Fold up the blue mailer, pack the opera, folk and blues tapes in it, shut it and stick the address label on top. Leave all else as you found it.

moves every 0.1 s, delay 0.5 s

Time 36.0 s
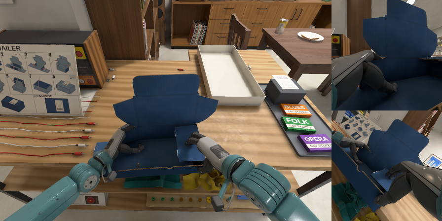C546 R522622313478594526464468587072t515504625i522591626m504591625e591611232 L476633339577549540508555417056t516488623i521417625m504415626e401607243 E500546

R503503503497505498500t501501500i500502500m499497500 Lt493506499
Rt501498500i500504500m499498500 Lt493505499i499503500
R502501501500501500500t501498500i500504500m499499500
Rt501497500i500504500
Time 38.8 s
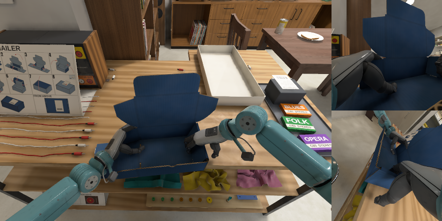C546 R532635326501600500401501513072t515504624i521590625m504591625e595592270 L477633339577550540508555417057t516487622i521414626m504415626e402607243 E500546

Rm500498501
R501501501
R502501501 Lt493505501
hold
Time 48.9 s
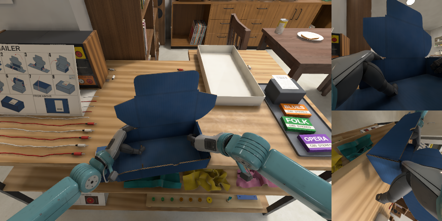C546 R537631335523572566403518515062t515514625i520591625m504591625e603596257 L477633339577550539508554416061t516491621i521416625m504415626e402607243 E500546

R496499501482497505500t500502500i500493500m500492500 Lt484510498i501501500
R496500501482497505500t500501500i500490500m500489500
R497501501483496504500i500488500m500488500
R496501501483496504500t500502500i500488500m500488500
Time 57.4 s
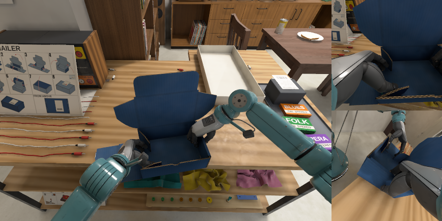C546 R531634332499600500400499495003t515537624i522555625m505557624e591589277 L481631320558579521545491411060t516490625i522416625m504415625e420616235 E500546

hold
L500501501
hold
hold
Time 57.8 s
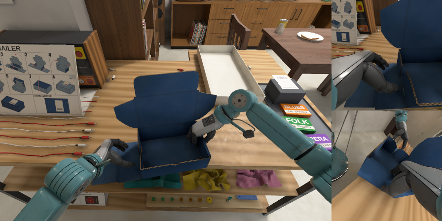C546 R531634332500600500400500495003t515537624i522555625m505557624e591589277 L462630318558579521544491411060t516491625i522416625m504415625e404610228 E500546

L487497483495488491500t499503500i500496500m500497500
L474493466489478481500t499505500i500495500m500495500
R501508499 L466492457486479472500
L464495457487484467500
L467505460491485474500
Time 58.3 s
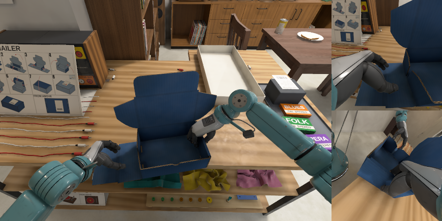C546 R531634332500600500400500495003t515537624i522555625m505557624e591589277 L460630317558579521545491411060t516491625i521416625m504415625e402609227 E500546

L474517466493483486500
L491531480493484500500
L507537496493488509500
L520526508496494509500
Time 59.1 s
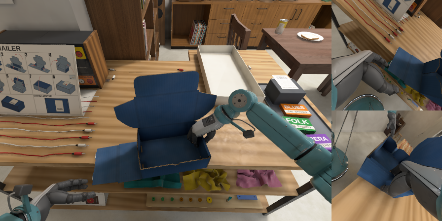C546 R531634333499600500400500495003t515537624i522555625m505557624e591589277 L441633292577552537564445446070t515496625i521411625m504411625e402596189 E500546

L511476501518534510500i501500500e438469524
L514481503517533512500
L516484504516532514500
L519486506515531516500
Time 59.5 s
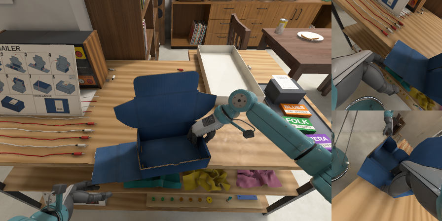C546 R531634332499600500400499495003t515537624i522555625m505557624e591589277 L449637294573558537567452443070t515496625i521411625m504411625e411603192 E500546

L521487508514530517500
L523485512513530517500
L524481514512529517500
L526476518510524517500
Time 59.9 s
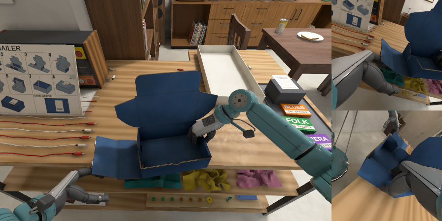C546 R531634333500600500400500495003t515537624i522554625m505557624e591589277 L455625294576564512529483406070t515496625i521410625m504411625e383589206 E500546

L529474522509518517500
L531483524512517520500
L530496524516519522500
L525508523516523521500
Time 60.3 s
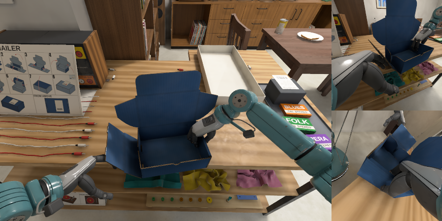C546 R531634332500600500400500495003t515537624i521554625m505557624e591589277 L464619297559581496485506401070t515496625i521411625m504411625e376585230 E500546

L520517523514527518500i501493500
L512524523509529513500
L505527522503528508500i501495500
L497525518499524506500i500498500
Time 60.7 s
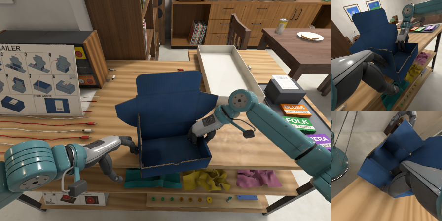C546 R531634333500600500400500495004t515537624i521554625m505557624e591589277 L475612305532595497454513412067t515496625i521416625m504411625e389593255 E500546

L493522514498520506500i500501500
L491521511497517506500i499502500m500500501
L490521510497514506500
L489521508498511504500
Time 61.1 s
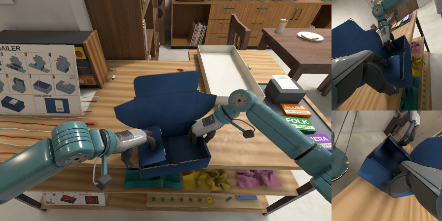C546 R531634332500600500400500495003t515537624i522554625m505557624e591589277 L481620314510599507421512440070t515496625i522410625m504411625e394590267 E500546

L490520506499508502500
L493513503500504501500m500502500
Lm500503500
Li500501500
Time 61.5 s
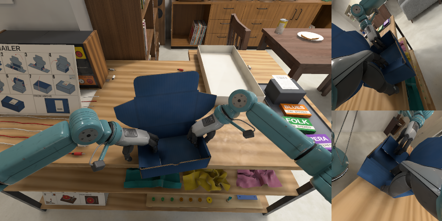C546 R531634332500600500400500495003t515537624i522554625m505557624e591589277 L478629320503600501406503466071t515496625i521410625m504409625e396587273 E500546

hold
Lt501494500i500507500m500499500
Lt503478500i501513501
Lt502478501i500499500
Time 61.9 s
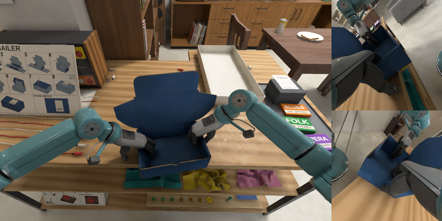C546 R531634332500600500400500495003t515537624i522554625m505557624e591589277 L475635322500600500403500475071t515496625i521410625m504409625e396587273 E500546

Lt503472497i500498500m500508500
L499501501t504471493i499505500m500512501
Lt505472490i500515500m498507503
Lt505474488m497507503
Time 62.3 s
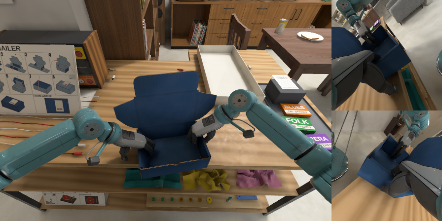C546 R531634332500600500400500495003t515537624i522554625m505557624e591589277 L475635322500600501403500475063t515489625i521413625m504409625e396587273 E500546

Lt504475486m496508503
Lt503475484
Lm498509502
Li500512499m499511501
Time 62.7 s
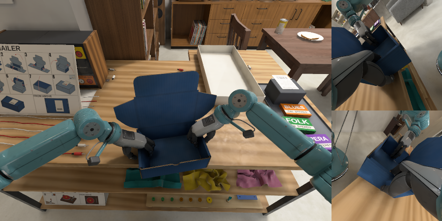C546 R531634332499600500400499495003t515537624i522555625m505557624e591589277 L475635322500600501403500475026t520456620i521415626m504413627e396587273 E500546

hold
Lm500513500
hold
L502501502t498499500i499502500m502497499
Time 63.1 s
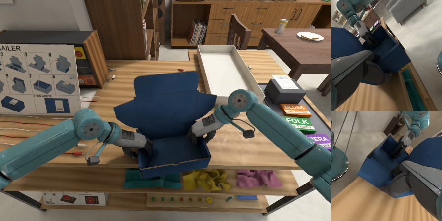C546 R531634333500600500400500495003t515537624i522554625m505557624e591589277 L475635322501600501403501476024t520452619i522414626m500411630e396587272 E500546

L503501505t497501501i499509499m504488495
L504500507t498491496i499517498m504492496
L504500506t499484492i499519498m502497497
Lt501480490i500517498m501504499
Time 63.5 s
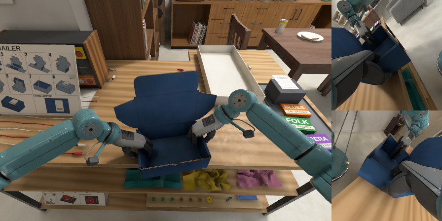C546 R531634333500600500400500495003t515537624i522554625m505557624e591589277 L475635322501600501403501476022t520451619i522416626m500413631e396587272 E500546

Lt501479489m500505499
L502501502t502478489i500517497
Lt502478489i499518497m500503499
Lt502478489
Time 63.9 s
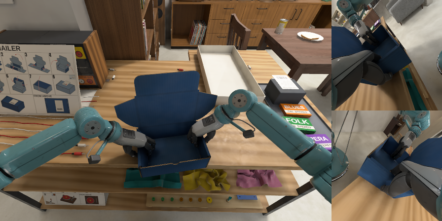C546 R531634333500600500400500495003t515537624i521554625m505557624e591589277 L475635323500600500403500475028t518455621i521419625m504405627e397587274 E500546

hold
hold
Lt502479489
hold
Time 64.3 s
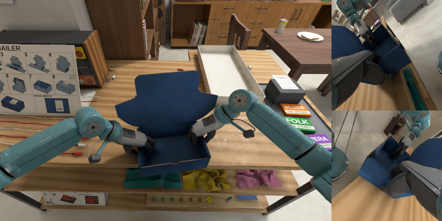C546 R531634333500600500400500495003t515537624i521554625m505557624e591589277 L475635323500600500403500475023t518453620i521420625m504409626e397587274 E500546

hold
L505501501i500512498
L505502501
Lt502480489
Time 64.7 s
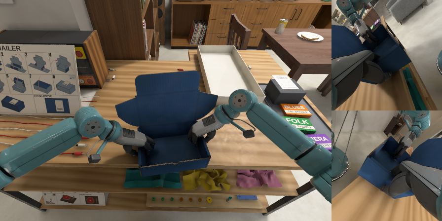C546 R531634333500600500400500495003t515537624i521554625m505557624e592589277 L475636323500600500403500475018t519451620i521425625m504411625e397587274 E500546

hold
hold
hold
Lt502480488
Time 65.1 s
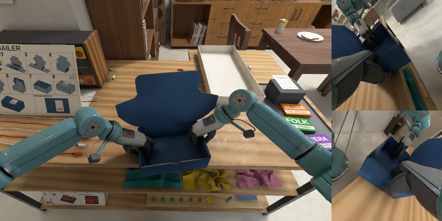C546 R531634333500600500400500495003t515537624i521554625m505556624e592589277 L475636323500600500403500475016t519450620i521426625m504411625e397587274 E500546

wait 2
L502503505500502500500
L500504507500503499500
L500503506
L500503504500501500500t501481489i499515497m500504500
Rm500492497 Lt501481490
hold
Li500515497m500502500
Lt501482490
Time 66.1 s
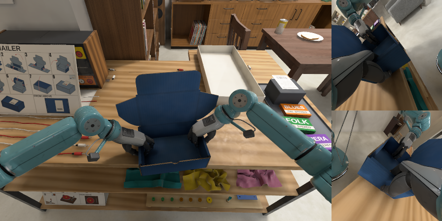C546 R531634333500600501400500495003t515537624i521554625m505556624e591589277 L474636324500600500403500477015t519448619i521426625m504411625e397587274 E500546

hold
hold
hold
L502505502
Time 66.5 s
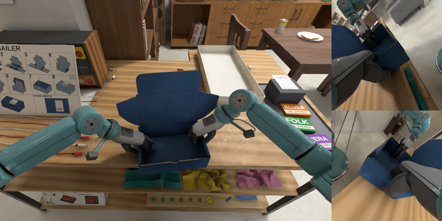C546 R532634333500600501400500495003t515537624i521554625m505556624e592589277 L473636325501600500402501478009t520445619i521427625m504415625e397587274 E500546

L502507502
L502510502
L502511502
L502511501t499486492i499518495
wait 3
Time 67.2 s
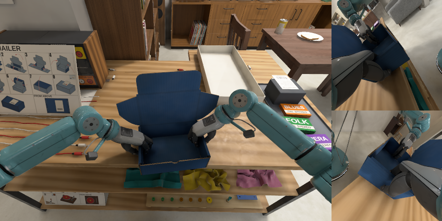C546 R532634333500600501400500495003t515537624i521554625m505556624e591589277 L473636325501600501402501478008t520444619i521426625m504415625e397587274 E500546

L501506501t500488494i500513497
L500502501500499503500t500496498i500504499
L500494502505499505500t501500500i500499500m500499500
L501487502509499507500t500501500i500499500m500498500
L501488502511498507500t500502500i500499500m500497500
L500494502512498507500t500502500i500499500m500497500
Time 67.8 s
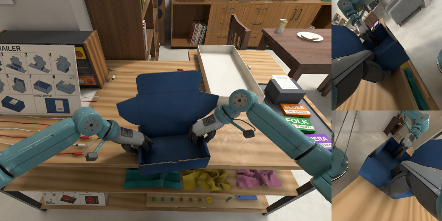C546 R531634333500600501400500495003t515537624i521554625m505556624e591589277 L473637325502600501402502478009t519445619i521427625m504415625e397587274 E500546

L499499501512499507500t499510501i500495500m500494500
L499499501512499507500t497527504i500488500m500490500
L499500501512498507500t497535505i499481500m500486500
L499501501512498507500t497537503i500484500m500486500
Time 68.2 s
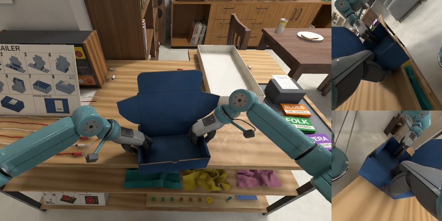C546 R531634333500600500400500495003t515537624i521554625m505556624e591589277 L473633325494599510403497477013t519447620i521424625m504414625e395586273 E500546

L499500501512498507500t498525501i500493500m500492500
L500500501512498507500t499515500i500501500m500498500
L500501501512499507500i500504500m500502500
L499500501512499507500i500505500m500504500
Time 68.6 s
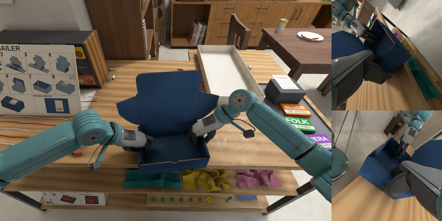C546 R531634333500600500400500495003t515537624i521554625m505556624e591589277 L472632327484595528404492473037t517463622i521416625m504406626e395587272 E500546

L498500501511498507500i500505500m500505500
L499501501511498507500i500503500m500505500
L499501502512499507500m500505500
L499501501512499507500m500504500
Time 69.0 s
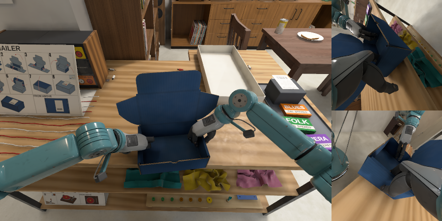C546 R531634333500600500400500495003t515537624i521554625m505556624e591589277 L471632327474586544406487469078t515494625i521406625m504396626e396590270 E500546

L498501502512498507500m500504500
L498502502511498507500m500504500
L496504501507499504500m500505500
L494507500m500505500
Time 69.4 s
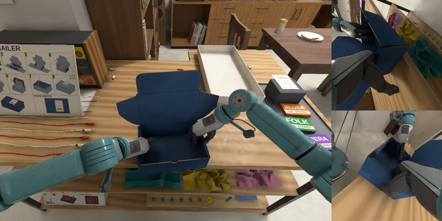C546 R531634333500600500400500495003t515537624i521554625m505556624e591589277 L470631328464574557408484464074t515496625i521411625m504401626e398593268 E500546

L493510500i500503501
L492515501m500505500
L492520501500500502500
L492524500m500505500
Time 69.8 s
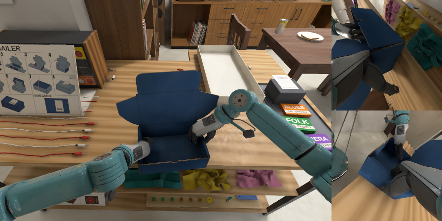C546 R531634333500600500400500495003t515537624i521554625m505556624e591589277 L470631329457559568411482459073t515496625i521409625m504406626e400597265 E500546

L491523500i500503500
L490518501i500501500
L490506502
L492494502i500499500
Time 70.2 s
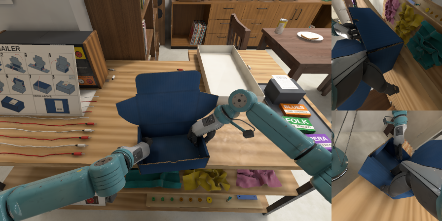C546 R531634333499600501400499495003t515537624i521555625m505556625e591589277 L469632329457560568411483459071t515496625i521410626m504409625e400597265 E500546

L494493503e494496501
Lm500504499
Lm500505499
hold
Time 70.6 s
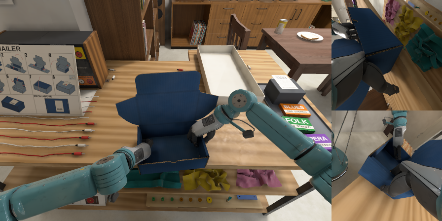C546 R531634333499600501400499495003t515537624i521555625m505556625e591589277 L470633329457563565411482459069t515495625i521412626m504411625e401597266 E500546

L497500501500500500500t500499500i500499500m500502500
L499500501494501496500t500493500m499500500
L501499502488503493500t500490500
L502498502485503491500t500490500i500499500
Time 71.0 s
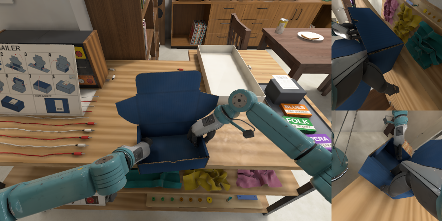C546 R531633332499600500400499495003t516537624i521555625m505556625e591589277 L469631329456559567411481459071t515495625i521409626m505409625e400596266 E500546

L503499502484503491500t500490500
L504499501484503491500t500491500
L505499502484503491500t500491500
L504499502484503491500t500499500
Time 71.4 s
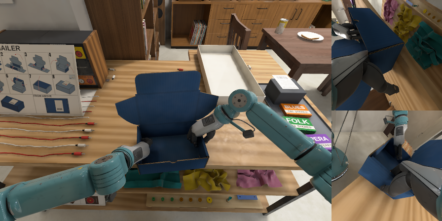C546 R531633332499600500400499495003t516537624i521555625m505556625e591589277 L469631329457562566410481460070t515494625i521408626m505408625e400595266 E500546

L504499502485503491500t500496499i499506500m500505500
L504500502485503491500t500500499i500501500m500502501
L504500502484503492500t500498500i500506500m500507500
L504500502484503492500i500509500m500511500
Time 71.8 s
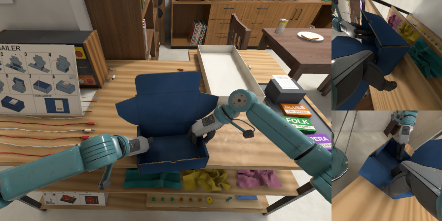C546 R531633332499600500400499495003t516537624i521555625m505556625e591589277 L471631328471582548406485469057t515480625i522408626m504409625e397589271 E500546

L504500502484503491500i500510500m500512500
L504500502484503491500t500498500i500511500m500512500
L504501501485503492500t500497500i500512500m500512500
L503501501491501495500i500512500m500506500
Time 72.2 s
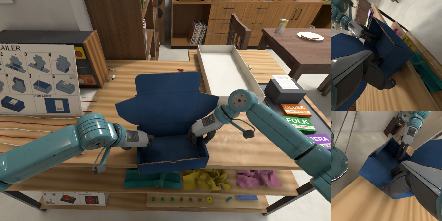C546 R531633332499600500400499495003t516537624i521555625m505556625e591589277 L473631328484594529403491476051t515477624i521411626m504412626e397586275 E500546

L502500501497500498500i500506500m500505500
Rt502529487m500491496 Lt500495499i500504499m500502499
Lt501485496i500509497m500506498
Lt500501500i500501500m500501500
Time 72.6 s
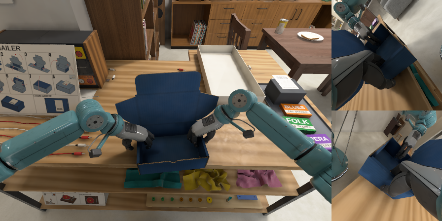C546 R531633332499600500400499495003t516537624i521555625m505556625e591589277 L475631328497600506402498482037t515476625i521423626m504426626e399584278 E500546

L500501500
Lt499502502i500501501m500503501
L500501500499500500500i500504500
Li500505500m500505500
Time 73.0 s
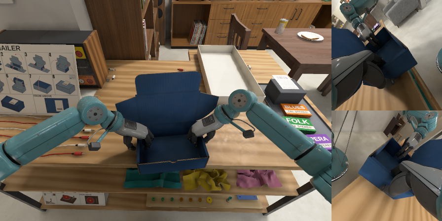C546 R531633332499600500400499495003t515537624i521555625m504556625e591589277 L476631328500600501402500483024t515472624i521432625m504432625e400585278 E500546

Lt500495500i500504500m500505500
Lt500495500i500504500m500505500
Lt500495500i500505500m500505500
L500501501t500495500i500505500m500500499
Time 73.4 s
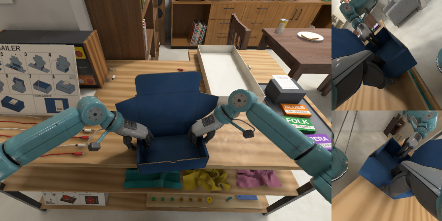C546 R531633332499600500400499495003t515537624i521555625m504556625e591589277 L476631328500600501402500483023t515472624i521434625m504434625e400585278 E500546

L500503501t500499500i500505500m500499499
L500506501t500493498i500503499m500504499
L500509500t502482493i499510496m501508498
L500508500t503472487i499517492m501511496
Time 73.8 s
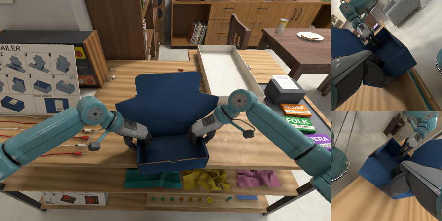C546 R531633332499600500400499495003t515537624i521555625m504556625e591589277 L476631328500600500402500483010t515465625i521440625m504440626e400585278 E500546

Lt504470485i499518491m501511495
L499506500499500501500i498519491m500511495
Li496518492m500511495
hold
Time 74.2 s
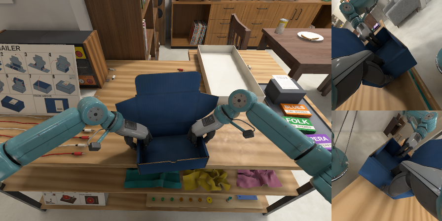C546 R531633332499600500400499495003t515537624i521555625m504556625e591589277 L476632328500600500402500483006t515463625i521443626m504441625e400585278 E500546

R502505499 L499503499
R502498499e496496496 L499495501e504497496
R502488499e492489494 L499485501e507491493
R501479499501500500500e491483494 L499478500501500500500e508486492
